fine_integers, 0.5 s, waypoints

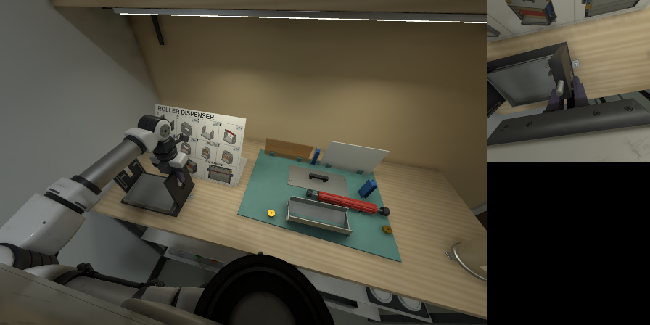R 560 351 121, 0 0 -100, 0 -100 0, 18. Base. Head 14 46. Camera 248 19 605, 67 17 -72, 24 -97 0
56040,35118,12130,31402,44,-2,1752,0,0,0,2434,8041

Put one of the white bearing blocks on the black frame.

56067,35081,9805,31405,49,33,0,-22,3,0,2431,8041
